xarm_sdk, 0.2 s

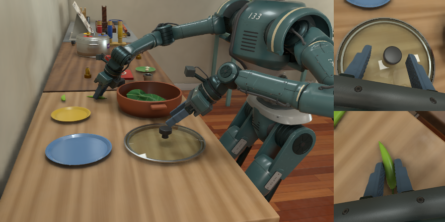R 614 -237 15, 42 -31 -85, -60 -80 0, 19. L 419 209 95, 66 -30 -69, -42 -91 0, 60. Base. Camera 662 1028 466, -24 -89 -38, -97 24 5
right.set_servo_cartesian([614.2, -237.0, 15.5, -179.8, -31.6, -36.9])
right.set_gripper_position(146)
left.set_servo_cartesian([419.1, 208.9, 95.4, 180.0, -46.6, -24.5])
left.set_gripper_position(464)
base.move(0.0, 0.0, 0.0)

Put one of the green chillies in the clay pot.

right.set_servo_cartesian([616.9, -233.9, 10.5, -179.3, -31.5, -36.6])
right.set_gripper_position(116)
left.set_servo_cartesian([420.5, 208.9, 94.8, 179.9, -46.6, -24.5])
base.move(-0.1, 0.1, 0.0)
